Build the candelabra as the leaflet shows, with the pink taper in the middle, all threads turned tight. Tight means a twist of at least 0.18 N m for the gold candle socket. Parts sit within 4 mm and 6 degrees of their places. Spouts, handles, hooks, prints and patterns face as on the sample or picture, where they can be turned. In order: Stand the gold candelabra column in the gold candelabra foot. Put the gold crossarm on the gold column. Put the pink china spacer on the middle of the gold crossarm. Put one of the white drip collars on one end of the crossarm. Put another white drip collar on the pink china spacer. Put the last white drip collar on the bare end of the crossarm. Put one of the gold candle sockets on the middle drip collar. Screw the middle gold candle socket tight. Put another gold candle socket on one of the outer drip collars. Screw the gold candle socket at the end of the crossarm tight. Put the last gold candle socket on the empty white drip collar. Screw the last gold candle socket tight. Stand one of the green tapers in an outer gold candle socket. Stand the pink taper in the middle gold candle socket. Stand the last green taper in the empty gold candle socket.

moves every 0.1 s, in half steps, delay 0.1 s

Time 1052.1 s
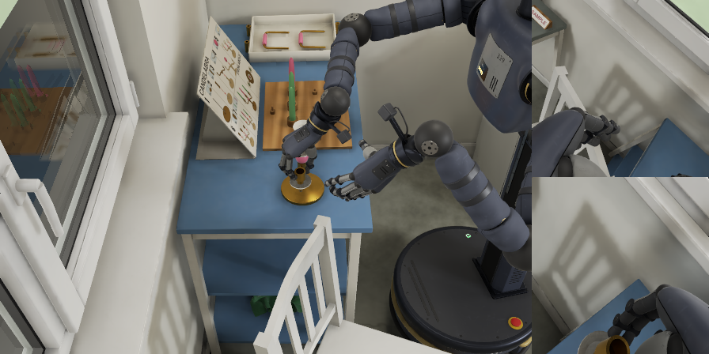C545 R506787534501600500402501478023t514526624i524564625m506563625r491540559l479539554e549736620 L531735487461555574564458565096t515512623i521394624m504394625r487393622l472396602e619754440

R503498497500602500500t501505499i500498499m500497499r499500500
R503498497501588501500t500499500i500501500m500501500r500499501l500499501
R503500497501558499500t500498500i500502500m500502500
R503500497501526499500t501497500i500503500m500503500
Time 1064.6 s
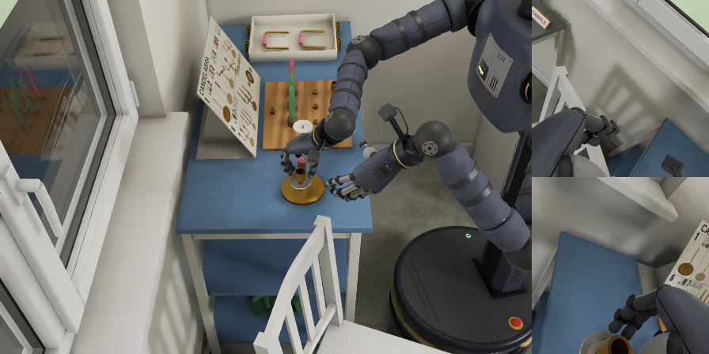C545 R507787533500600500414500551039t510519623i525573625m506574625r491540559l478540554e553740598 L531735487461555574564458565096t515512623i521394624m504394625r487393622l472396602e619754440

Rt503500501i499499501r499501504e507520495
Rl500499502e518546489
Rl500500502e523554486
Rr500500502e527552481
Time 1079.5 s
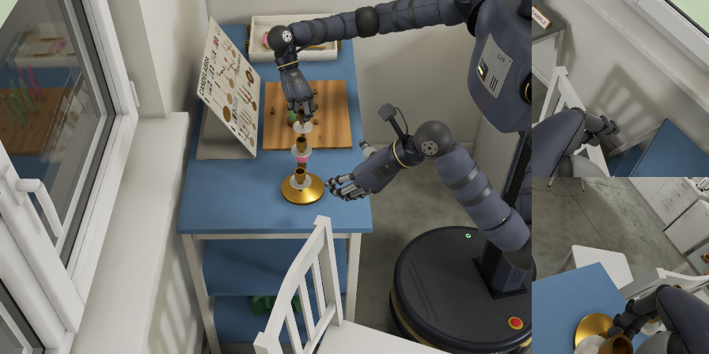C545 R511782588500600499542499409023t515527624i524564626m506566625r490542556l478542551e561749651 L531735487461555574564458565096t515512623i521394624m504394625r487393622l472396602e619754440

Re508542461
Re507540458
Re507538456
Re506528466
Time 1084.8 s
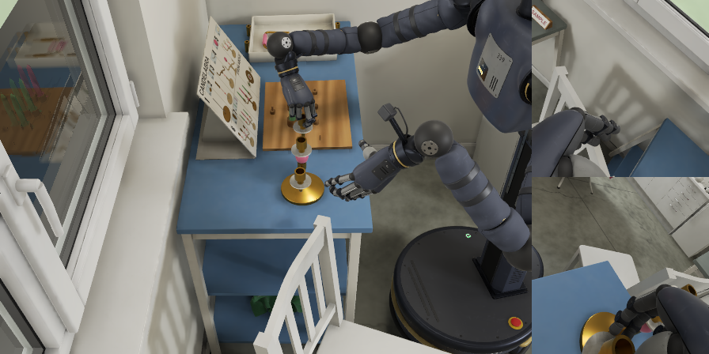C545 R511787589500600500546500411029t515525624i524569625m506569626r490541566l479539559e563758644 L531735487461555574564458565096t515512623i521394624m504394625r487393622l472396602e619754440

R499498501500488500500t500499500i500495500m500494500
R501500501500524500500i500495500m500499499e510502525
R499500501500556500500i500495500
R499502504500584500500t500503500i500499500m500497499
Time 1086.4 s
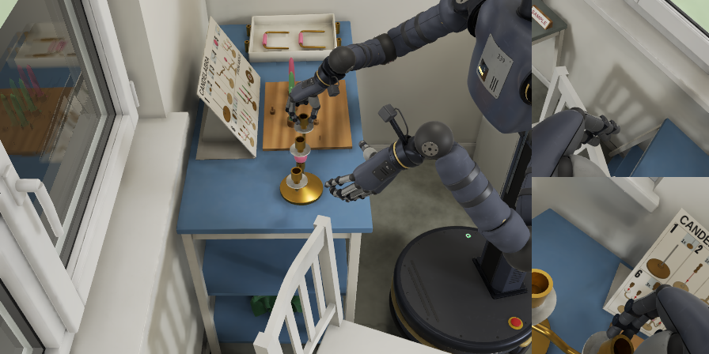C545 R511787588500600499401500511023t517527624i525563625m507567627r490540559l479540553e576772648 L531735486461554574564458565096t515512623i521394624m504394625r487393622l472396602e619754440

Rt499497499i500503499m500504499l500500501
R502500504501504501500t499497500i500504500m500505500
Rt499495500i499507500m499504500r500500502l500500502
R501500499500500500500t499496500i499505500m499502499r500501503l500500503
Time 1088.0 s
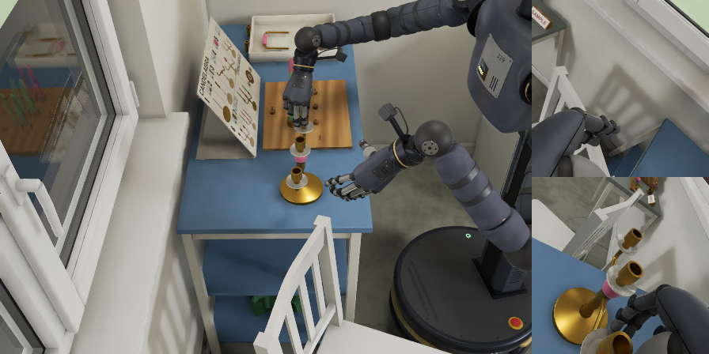C545 R511787589501600501479501402036t515522624i524572625m506572625r490541566l479539560e574760661 L531735487461555574564458565096t515512623i521394624m504394625r487393622l472396602e619754440

R500498497500392500500t500504500i500496500m500496500
R501500499500402500500m500495500
R501500499500420500500t500504500i500496500
R500498500500452500500t500504500i500496500m500495500
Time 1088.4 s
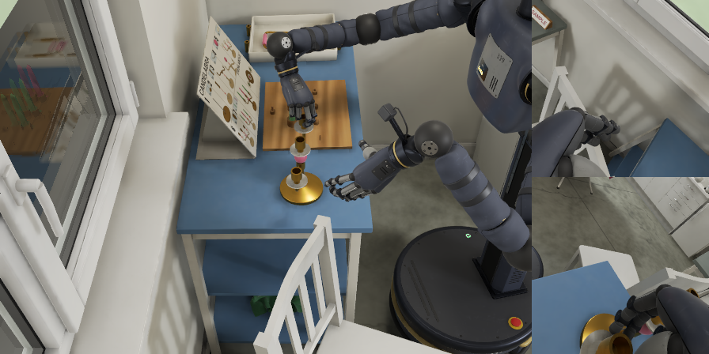C545 R511787589500600500546500411030t515524624i524570625m506569625r490541566l479539560e562754648 L531735487461555574564458565096t515512623i521394624m504394625r487393622l472396602e619754440

R500498500500488500500i500496500m500495500
R501500501500526500500t500499500i500496500m501500500
R500500503501556501500i500498500m500501500
R500502503501582501500t501505499m500497499r500500499
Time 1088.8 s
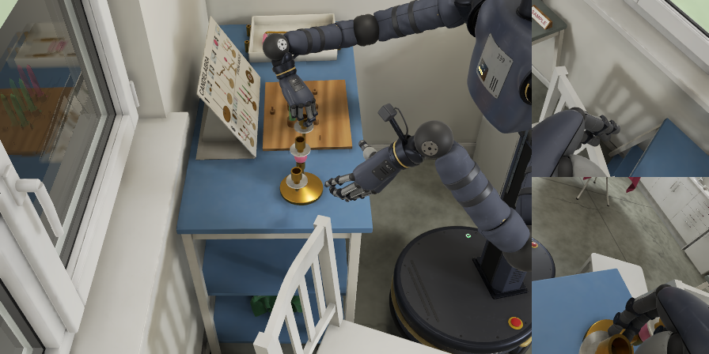C545 R512787589500600500552500414026t515525624i524565625m507567626r490541566l479539560e560752645 L531735487461554574564458565096t515512623i521394624m504394625r487393622l472396602e619754440

R499500501500600500500t501510498i499497499m499494498r500500497l500500498
R497500503499608501500t501513497i499495498m500492497l501500497
R499500501499610501500t501511497r500500497
R499498501499608501500t500510498r500500497l501501497
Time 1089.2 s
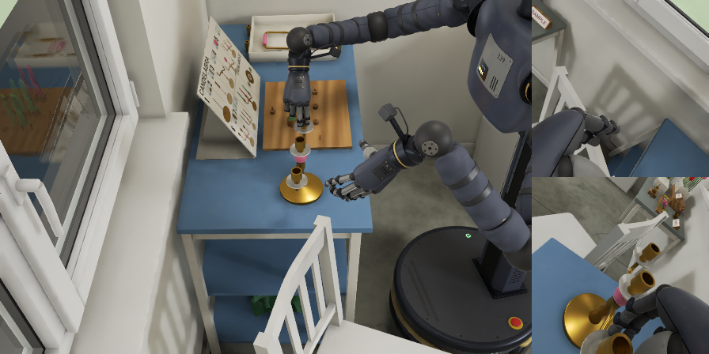C545 R512787589501600501480501402023t516528624i524566625m506566625r490541564l479539557e571758658 L531735487461554574564458565096t515512623i521394624m504394625r487393622l472396602e619754440

R499498501499606501500t500509498i499494499r500500497
R499500501500606500500r500500497l500500498
R499500501500608500500m499493498r500500497l500500498
R499498501500610500500
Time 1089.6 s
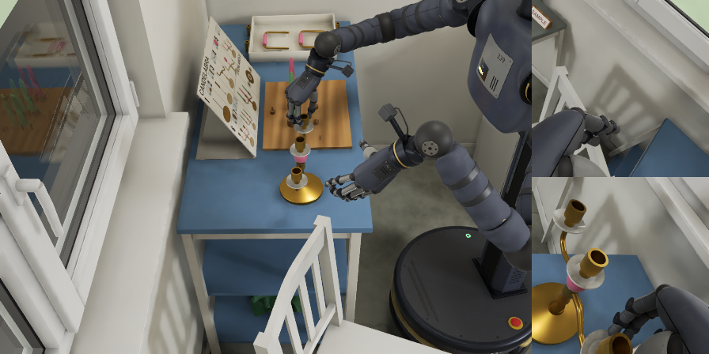C545 R512787589501600500416501445023t516528624i524566625m507566625r490540560l479539555e578762663 L532735487461554574564458565096t515512623i521394624m504394625r487393622l472396602e619754440

R500498503500610500500t500508498i499496499m499494498l500500498
R500500503501598501500t500503499i500498499m500498499r500500501l500500501
R499498501501582501500t500499500i500501500m501501500
R499498501501552501500t500498500i500502500m501503500
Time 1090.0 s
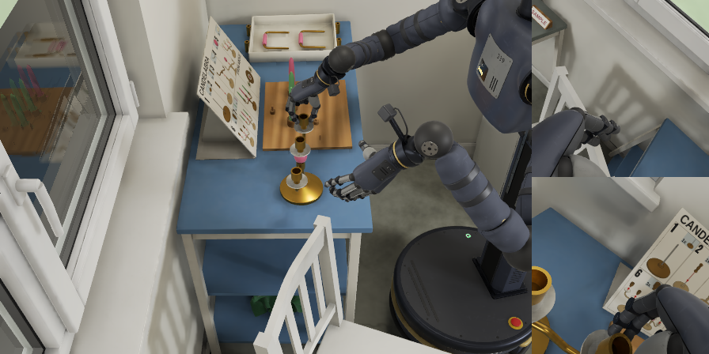C545 R511787588500600499402500518024t516527624i525566625m506566626r491540559l479540554e575770650 L531735486461555574564458565096t515512623i521394624m504394625r487393622l472396602e619754440

R500500497500516500500t500498500i500504500m500504500
R500500497500478500500t501497500i500505500m500504500
R499500499501448499500t500496500m500504500r500500502l500500502
R500500500501420499500t500497500i499502500m500502500r500501503l500500503
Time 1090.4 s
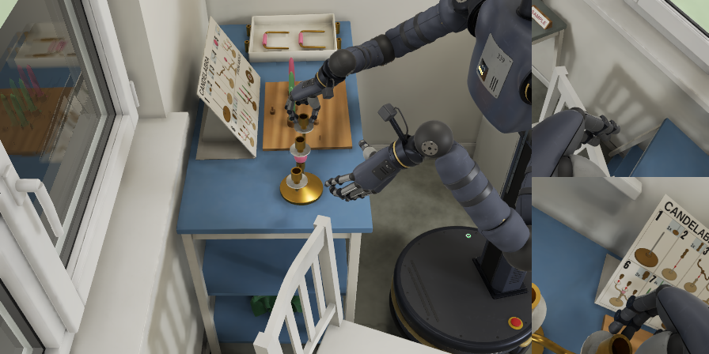C545 R511787588500600500402500521032t516524624i525571625m507571626r491540560l479540554e574771646 L531735487461554574564458565096t515512623i521394624m504394625r487393622l472396602e619754440

R501500501500400500500i499501500r500500504
R501500501499392501500r500500502l500500502
R500500500497390500500r499500502l500500502
R499498501499392499500r499500502
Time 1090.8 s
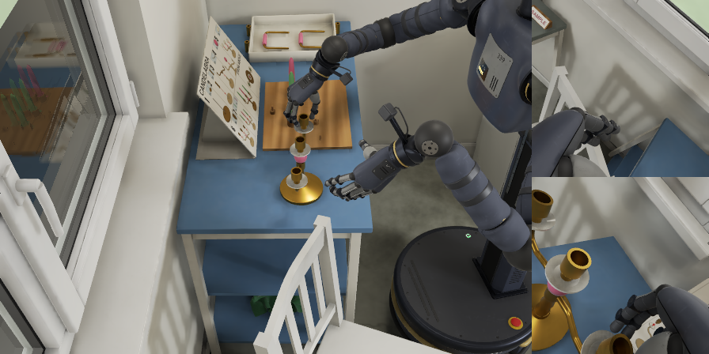C545 R512787588501600501413501450036t515521624i524572625m507572626r491540564l478540558e577765660 L532735487461555574564458565096t515512623i521394624m504394625r487393622l472396602e619754440

R497498500497394500500
R499498499497394500500
R500498500499392499500l501499501
R500498500499390499500
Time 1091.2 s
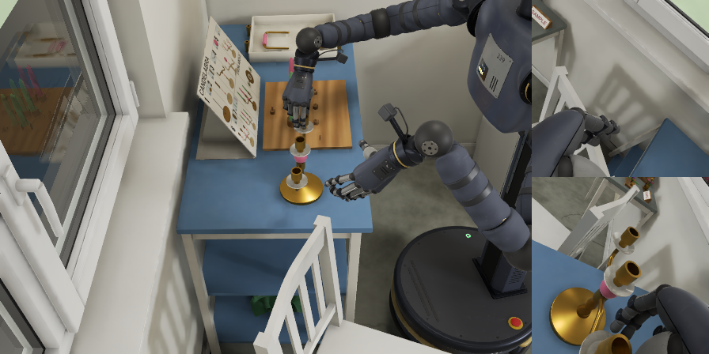C545 R511787588500600501475501403036t515521624i524572625m507572626r490540566l478540559e573758662 L531735487461555574564458565096t515512623i521394624m504394625r487393622l472396602e619754440

R500500497499392501500t500502500i500497500m500497500
R500500497499400501500t500505500i500495500m500494500
R501500499500414500500i500495500
R500498500500446500500t500504500i500495500m500494500
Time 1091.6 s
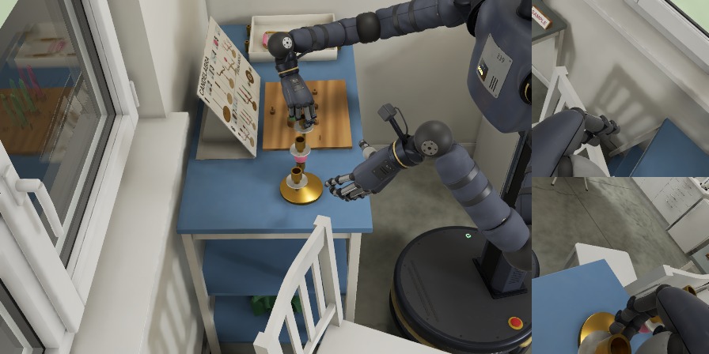C545 R511787588500600500550500413029t515524624i524568625m507568626r490540566l479539560e562753650 L531735487461555574564458565096t515512623i521394624m504394625r487393622l472396602e619754440

Rt499499500i500495500m500494500
R501500501500518500500t499499500i500495500m500494500
R501500501501550501500t500503499i500499499m499499499
R499500504501578501500t501509498i499499499m499498498r500500499l500501499
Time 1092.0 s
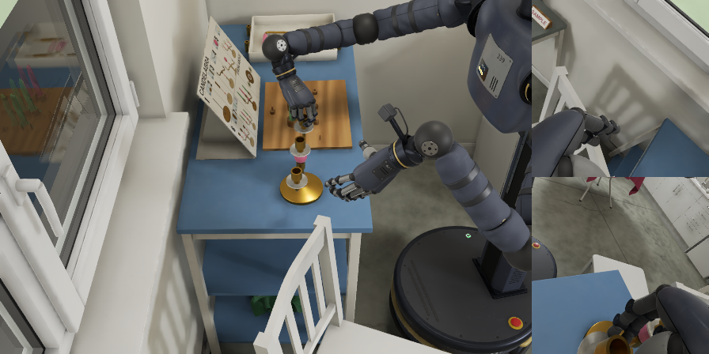C545 R511787588500600500554500416025t515523625i524564626m507563626r490540566l479539560e559751645 L531735486461554574564458565096t515512623i521394624m504394625r487393622l472396602e619754440

R497502503500598500500t502514497i499497498m499496497r500500497l501500497
R499500501500608500500i499495499m500494498l501500497
R501500501499610501500r500500497l501500497
R503500500499608501500i499494499m500494498r500500497l501500497
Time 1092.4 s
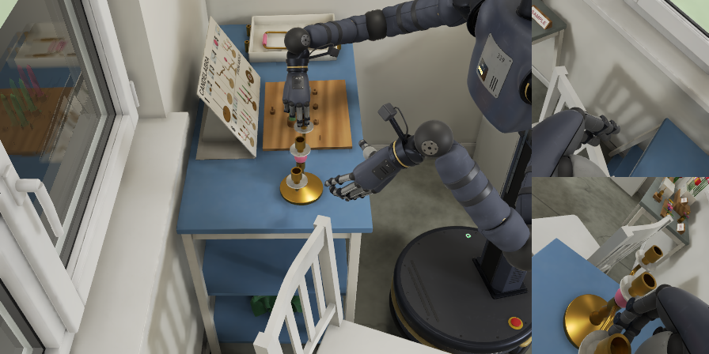C545 R511787588500600501484501401023t515527624i524565625m506564625r490540563l479539557e569757658 L531735487461555574564458565096t515512623i521394624m504394625r487393622l472396602e619754440

R501500499499606501500t502510498
R501500499500606500500r500500497l500500498
R501500499500608500500
R501500499500610500500r500501497l500500498
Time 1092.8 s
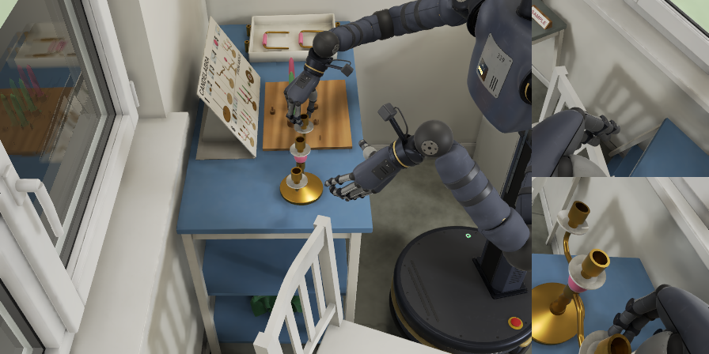C545 R511787588501600500418501442023t514526624i524565625m506564625r490540560l479539554e577760664 L531735487461555574564458565096t515512623i521394624m504394625r487393622l472396602e619754440

R501500499500610500500t502510498i499495499m500495498r500500498
R501500499500600500500t501504499i500498499m500498499r500500499
R503498497501588501500t500499500i500501500m500501500r500500502l500500501
R503498497503558500500t500498500i500502500m500502500r500500502
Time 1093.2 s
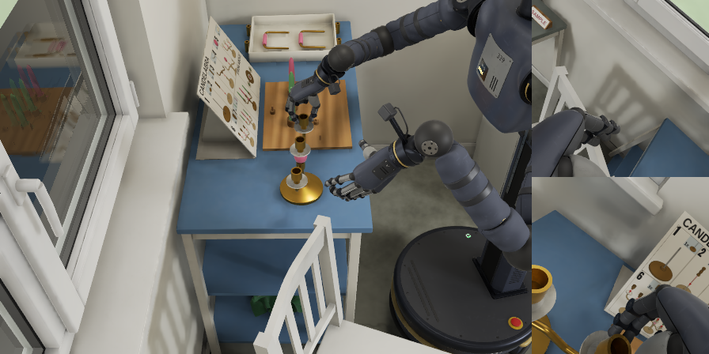C545 R511787589500600499401500515024t514526624i524565625m506565626r490540558l479539553e574768653 L531735487461555574564458565096t515512623i521394624m504394625r487393622l472396602e619754440

R500500497501524499500t501497500i500503500m500503500
R501500499501506499500t501496500i500504500m500503500
Ri500505500m500506500r500500502l500500502
Rt500499500m500504500l500500504
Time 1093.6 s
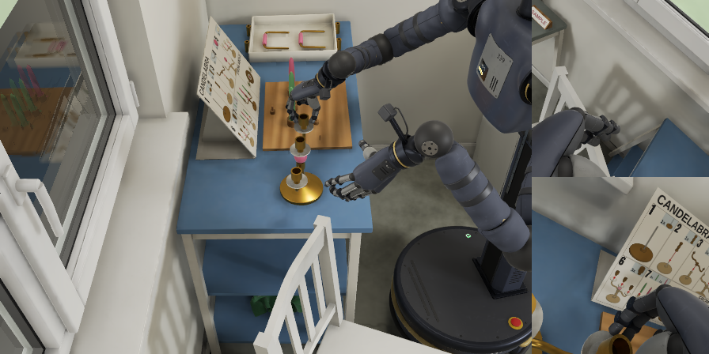C545 R511787588500600499406500534032t515522624i524569625m506569626r490540560l478539554e572770645 L531735487461555574564458565096t515512623i521394624m504394625r487393622l472396602e619754440

Rr500500502
R500500500500480500500r500500502l501500503
R500500500500452500500r500500502
R500500503500426500500r500500502l500500502
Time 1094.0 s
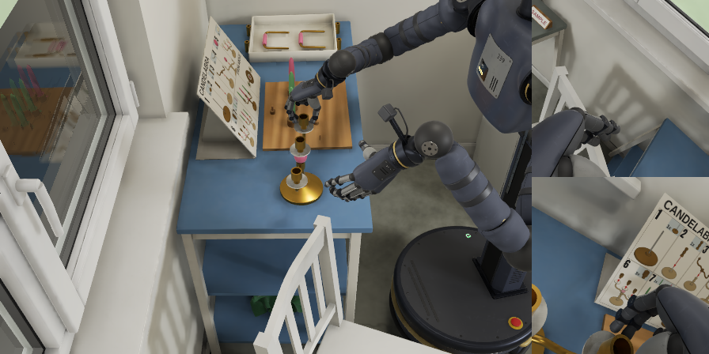C545 R511787588500600499404500528035t515522624i524572625m506572626r490540562l478539558e573769646 L531735486461554574564458565096t515512623i521394624m504394625r487393622l472396602e619754440

R500500503500404500500r500500502l500500501
R500500503500394500500r500500502
R500500500500392500500
R500498500497392500500
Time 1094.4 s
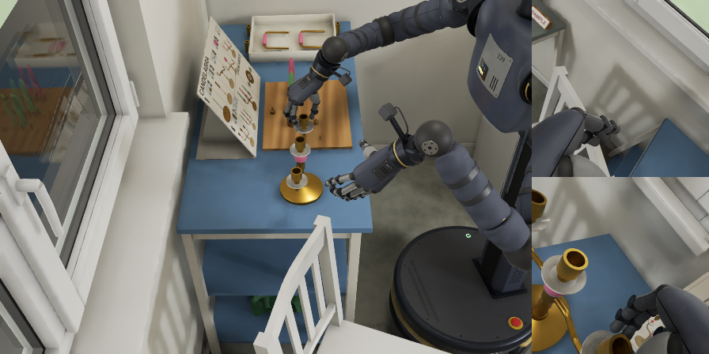C545 R511787588501600501411501454035t515522624i524572625m506572626r490540565l479539559e577764660 L531735487461555574564458565096t515512623i521394624m504394625r487393622l472396602e619754440

R499498501497394500500
R499498501497396500500
R499500499499396499500
R499500499500394500500
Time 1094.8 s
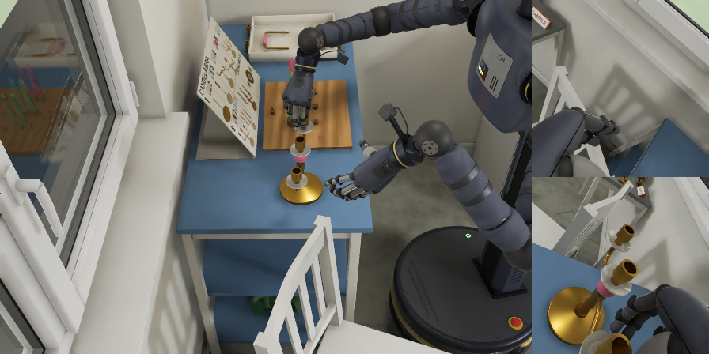C545 R511787588501600501470501405035t515522624i524572625m506572626r490540566l479539559e574757664 L531735487461555574564458565096t515512623i521394624m504394625r487393622l472396602e619754440

R499500499499392501500
R501500499499396501500t500504500i500495500m500494499
R501498499500408500500
R500498500500436500500t500504500i500495500m500494500
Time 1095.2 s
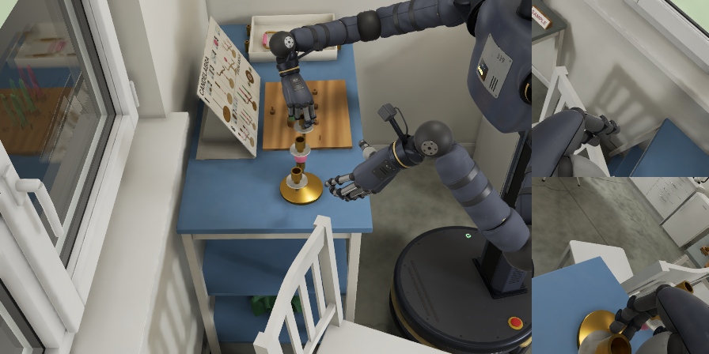C545 R511787588500600500538500408033t515522624i524571625m506571626r490540566l479539559e563753651 L531735487461555574564458565096t515512623i521394624m504394625r487393622l472396602e619754440

R500498500500470500500t500504500i500495500m500495500
R501500501501508501500t500499500i500495500m500495500
R501500501501540501500i500499500m500498500
R500502503500570500500t501505499i499498499m500499499
